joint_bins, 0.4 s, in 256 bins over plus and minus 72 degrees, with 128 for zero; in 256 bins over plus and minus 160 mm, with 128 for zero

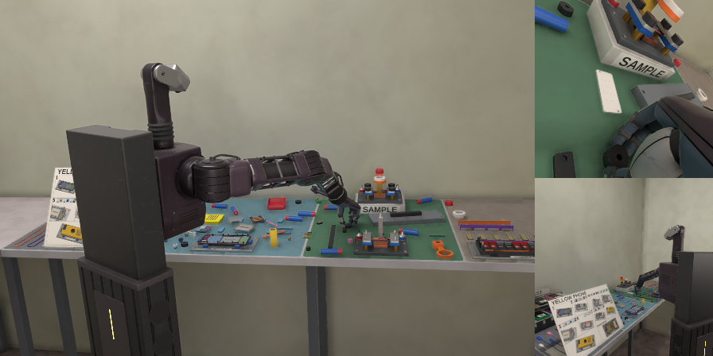R joints 87 16 -123 49 73 -42 68, 694 -150 12, 0 0 -100, 96 -26 0, 18, tips 13 23 104, 20 54 105, 5 54 105, -8 34 51, -17 33 47. Torso joints 615. Base. Camera -807 -1115 669, 72 64 -26, 65 -76 -5

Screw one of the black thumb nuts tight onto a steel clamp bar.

136 136 129 130 139 128 113 14 128 125 129 129 130 128 128 130 128 128 129 126 128 129 127 127 128 128 128
